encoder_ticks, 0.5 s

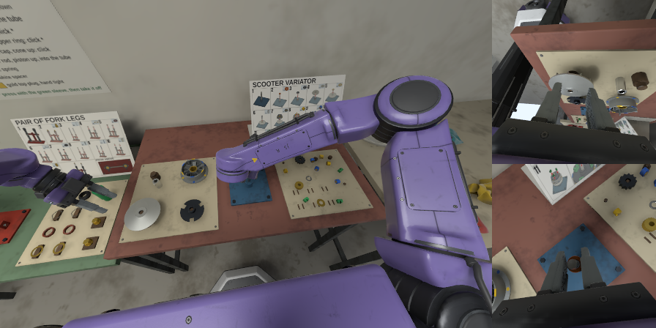R joints 117 19 61 116 45 99 97, 475 -78 109, 50 -30 -82, -51 -86 0, 25. L joints 153 43 -15 97 18 -80 -110, 415 391 105, -15 -55 -82, 96 -27 0, 40. Torso joints 702. Base. Head -9 53. Camera 124 -11 605, 60 -9 -79, -15 -99 0
3378,2261,2743,3372,2561,3170,3153,25,3790,2541,1877,3150,2252,1134,798,40,702,0,0,2048,1950,2647

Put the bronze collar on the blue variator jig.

3299,2233,2698,3349,2493,3133,3221,1,3790,2541,1877,3150,2252,1134,798,40,703,0,0,2048,1951,2647
